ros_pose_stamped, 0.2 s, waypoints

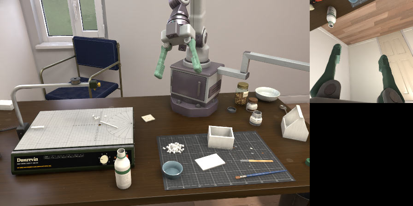R 442 161 1103, 56 35 -75, -18 94 30, 100. Camera 966 473 1330, -71 -52 -47, -59 81 0
pose: {position: {x: 0.4417, y: 0.1608, z: 1.1032}, orientation: {x: -0.041, y: 0.935, z: 0.173, w: 0.307}}
gripper: {position: 0.1000}

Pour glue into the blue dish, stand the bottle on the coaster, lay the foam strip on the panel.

gripper: {position: 0.0900}
